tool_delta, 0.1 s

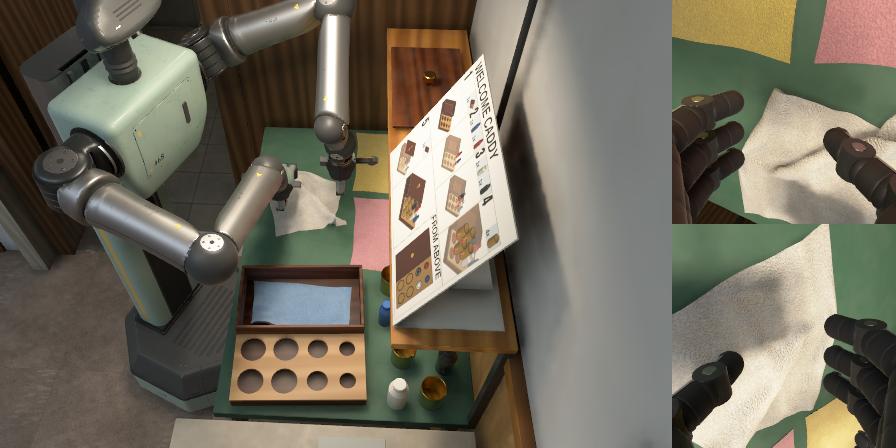R -142 1182 1064, 6 82 58, 9 -58 81, 56, tips 0 -38 145, 23 36 146, 0 36 147, -23 35 147. L 12 1172 1093, 2 92 39, -5 39 -92, 55, tips 0 37 145, 23 -35 147, 0 -35 147, -23 -36 146. Base. Camera 2065, 0 78 62, 100 0 0

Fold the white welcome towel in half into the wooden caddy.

R498484496503501498499t500501500i500500500m500500500r500501500 L493480518505500500501t500500500i500500500m500500500r500500500 B500500500
